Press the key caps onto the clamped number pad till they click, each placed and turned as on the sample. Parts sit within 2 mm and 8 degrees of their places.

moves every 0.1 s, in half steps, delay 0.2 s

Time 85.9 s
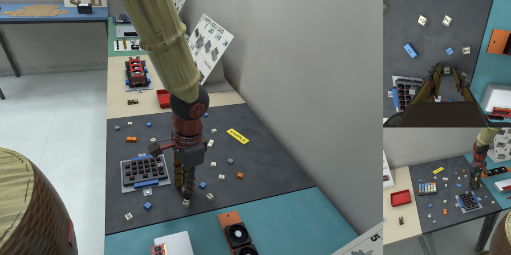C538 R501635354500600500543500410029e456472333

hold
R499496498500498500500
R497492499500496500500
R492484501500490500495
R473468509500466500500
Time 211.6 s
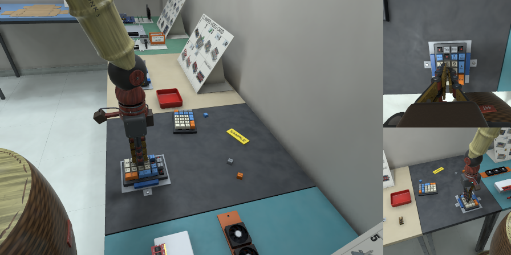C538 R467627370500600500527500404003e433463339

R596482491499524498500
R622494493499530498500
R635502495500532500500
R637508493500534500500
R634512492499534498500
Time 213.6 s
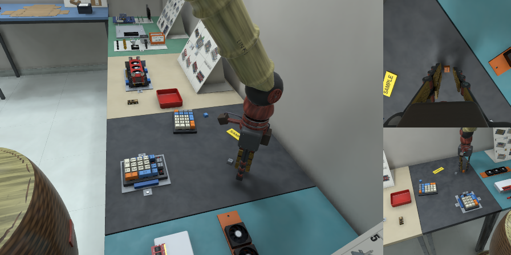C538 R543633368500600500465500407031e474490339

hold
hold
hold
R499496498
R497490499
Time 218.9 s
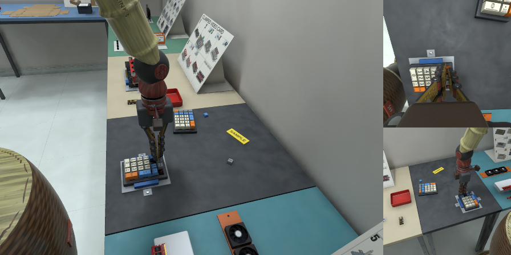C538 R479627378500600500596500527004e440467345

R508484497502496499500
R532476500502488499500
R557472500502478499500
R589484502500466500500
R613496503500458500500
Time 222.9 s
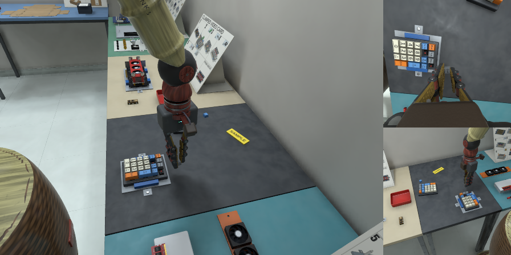C538 R489623367501600500593499536014e442465336

R478508490499508503500
hold
hold
hold
hold
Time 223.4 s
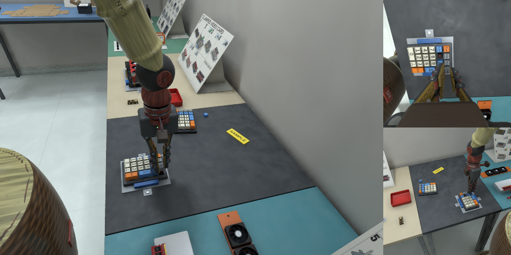C538 R483624365500600499596500528014e440464336

hold
R499506496502502499500
R499514496
R499512496
R499502498500500500500
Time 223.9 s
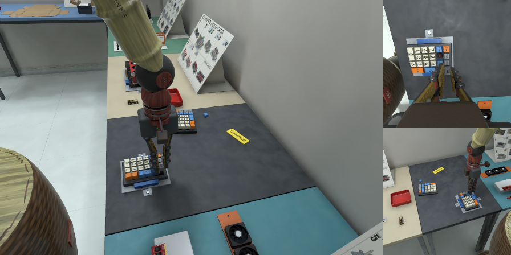C538 R483626365500600500596500527014e441465336

hold
hold
hold
R499498496500500500510
R499498496500500500509
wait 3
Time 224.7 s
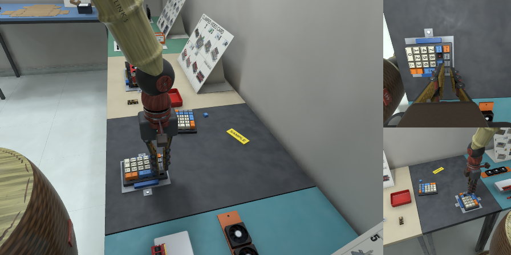C538 R483627364500600500596500527014e441465336

hold
hold
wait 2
R499494498500500500484
R499490498
R500490500
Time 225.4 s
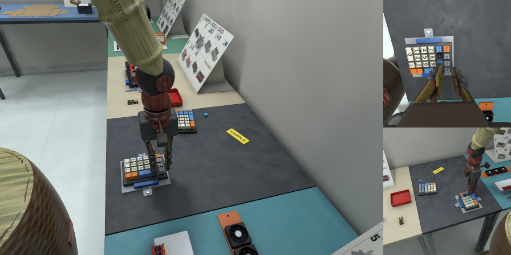C538 R483627364500600500596500527023e441465336

hold
R499500498
R499506498
R499516496
R499524498
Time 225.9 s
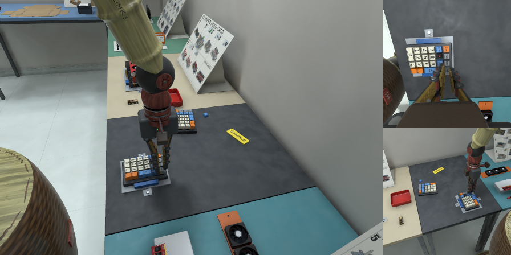C538 R483626365500600500596500527004e441465336

R497520497
hold
hold
R500502500500500500525
R503484508
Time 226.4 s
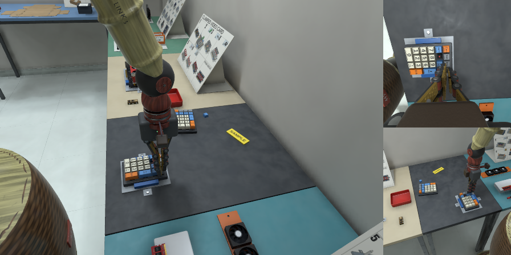C538 R483627365500600500596500527003e442466337

R514472529500498500500
R524462555500494500500
R537468587500492500500
R548476608500492500500
R555486621502492499500
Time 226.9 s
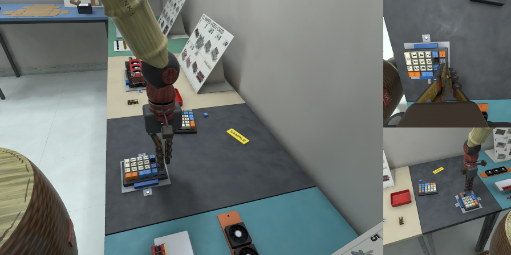C538 R487622373500600500596500530009e441465341

R557490622502492499500
R555494621502492499500
R555496621502490499500
R555504621502490499500
R555508621504490499500
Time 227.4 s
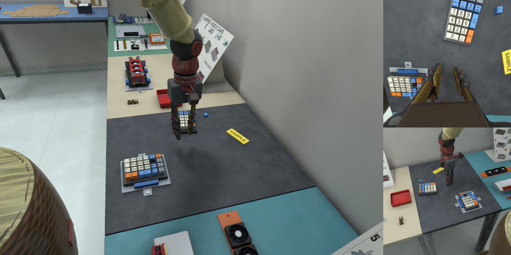C538 R501620404499600499593501536031e449476357

R557516620504492499500
R554520619504492499500
R550532608501492497500
R543538593501492497500
R528536560
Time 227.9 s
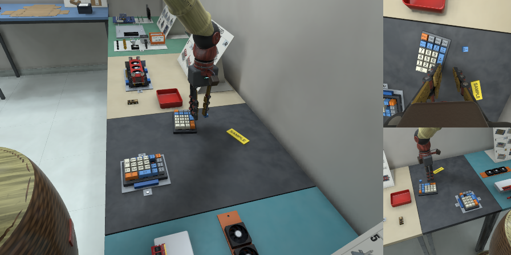C538 R515625435499600499590501544031e457496374

R514526531504498499500
R504512507
R500500500
hold
hold
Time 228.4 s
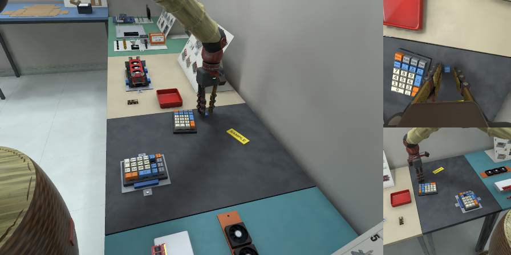C538 R520632447499600499589501546031e460507380

hold
R499506496500500500479
R499510496
R499510496
hold
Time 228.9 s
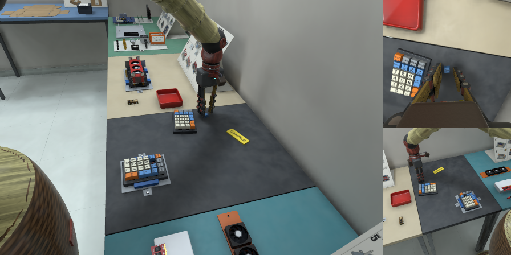C538 R520634447500600499589501546031e461508380

hold
hold
hold
R499494496
R498490494502500499495
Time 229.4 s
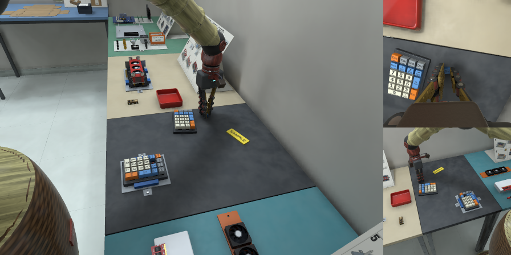C538 R520635447500600499589500546015e461508380

R494482489502500499504
R482464470
R467448446500504500500
R449446416500506500500
R438454396498508501500
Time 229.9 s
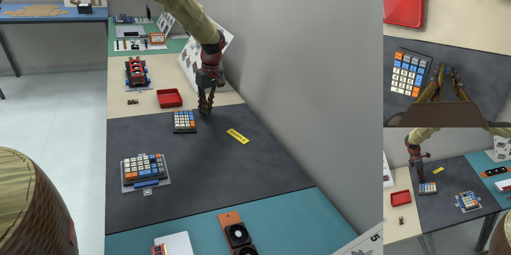C538 R518631444500600500589500546014e458499376

R433468385498510501500
R433478385499510503500
R431488386497510503500
R431492386497510503500
R431494386498510501500
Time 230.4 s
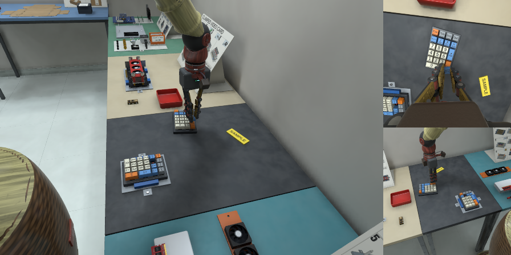C538 R502622417501600501592499539014e448478360

R430498384498508501500
R432502383498508501500
R433504387499508503500
R439506398499508503500
R448506412498508501500
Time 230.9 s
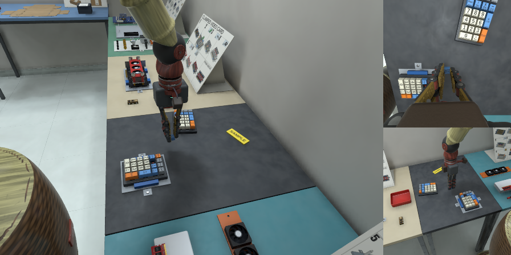C538 R485622389501600501595499532014e439466345

R464508440
R481506466498502501500
R494504487
hold
hold
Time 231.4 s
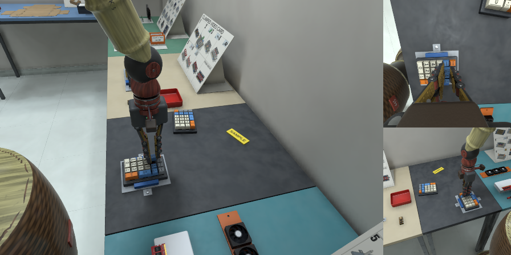C538 R476624373500600500596500528014e436464339

hold
hold
hold
R499506496
R499514496500502500500
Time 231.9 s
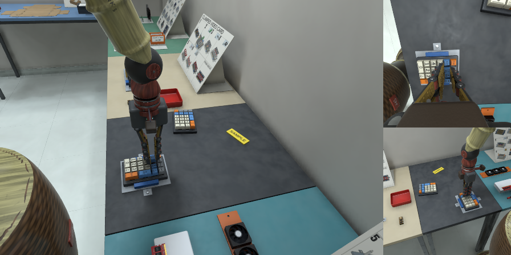C538 R476624373500600500596500528014e436464339

hold
hold
R499496496
hold
hold
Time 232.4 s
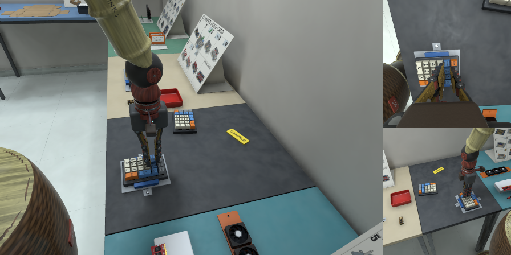C538 R476627372500600500596500527014e437465340

R501496497500500500510
R501498497500498500508
hold
hold
hold
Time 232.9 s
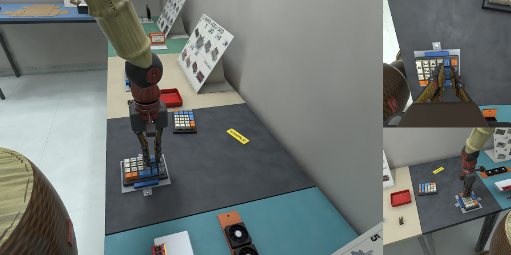C538 R476627372500600500596500527014e437465340

hold
hold
hold
hold
R497492499500500500485
R496488501
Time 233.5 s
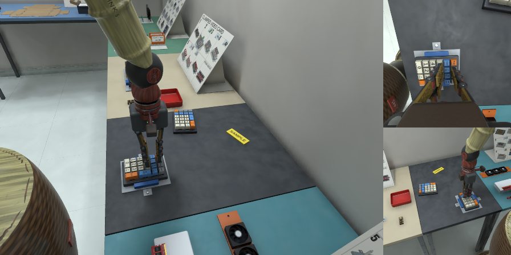C538 R476627372500600500596500528022e437465340

hold
hold
R499500496
R499506498
R499516498
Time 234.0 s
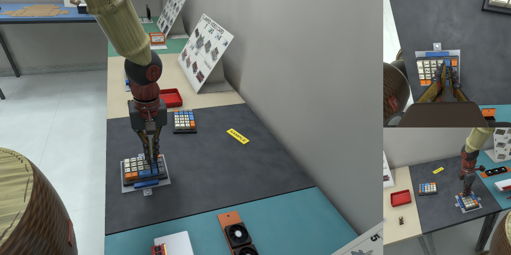C538 R475626373500600500596500528005e436464340

R499524498
R499520496
hold
hold
R496498499500500500540
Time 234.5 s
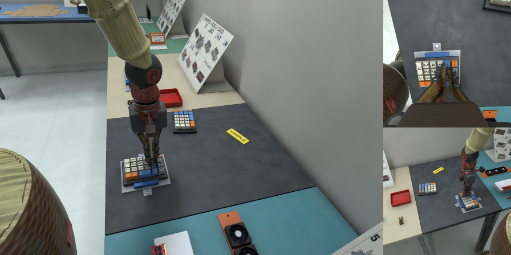C538 R475627373500600500596500528004e438466341

R491476503500500500540
R480450509500500500540
R466430513501500497540
R461424515502500499540
R464428518500500500540
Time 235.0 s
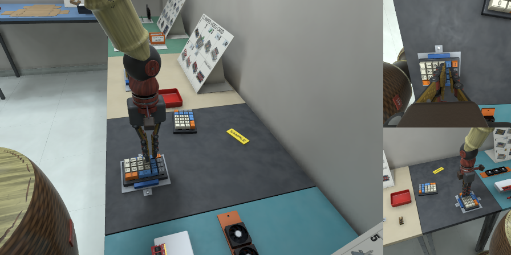C538 R472620375500600500596500528016e431460338

R477438514501500502540
R488450508501500502540
R494468502501500502540
R497486499498500501540
R497496499498500501540
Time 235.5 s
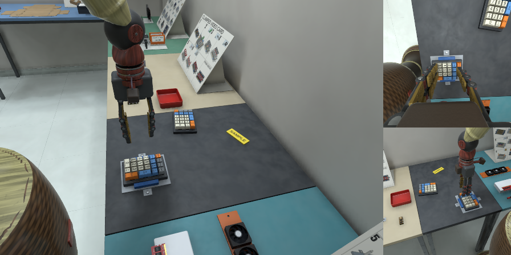C538 R467606378500600500596500528060e421453332

R499498498500500500540
R499496498502500499540
R499496496502500499540
R499496496500500500536
hold
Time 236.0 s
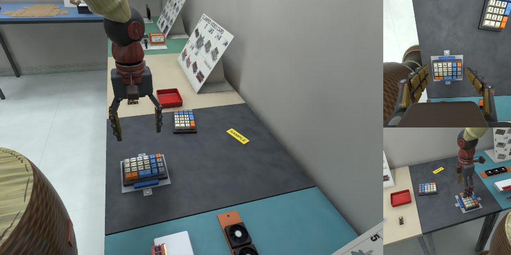C538 R467606378500600500596500528104e421453332

hold
hold
hold
hold
hold
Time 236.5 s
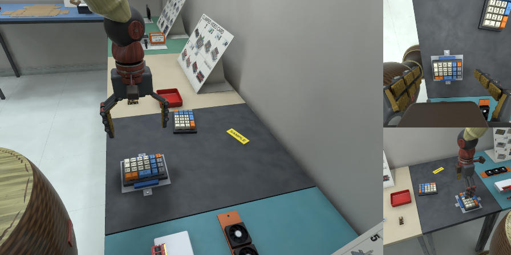C538 R467606378500600500596500528132e421453333

hold
hold
hold
hold
hold
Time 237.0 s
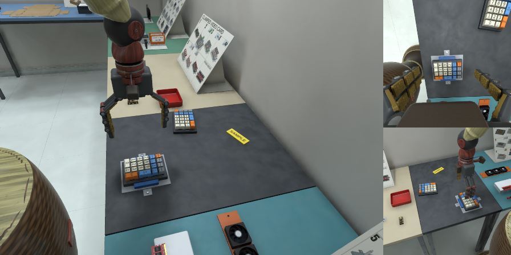C538 R467606378500600500596500528132e421453333

hold
hold
hold
hold
hold
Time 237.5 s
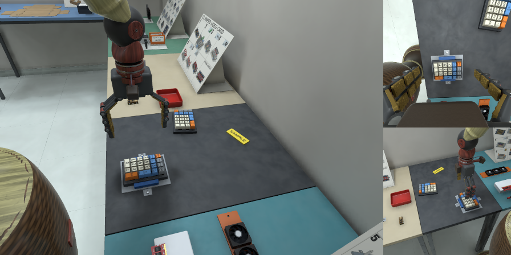C538 R467606378500600500596500528132e421453333

done
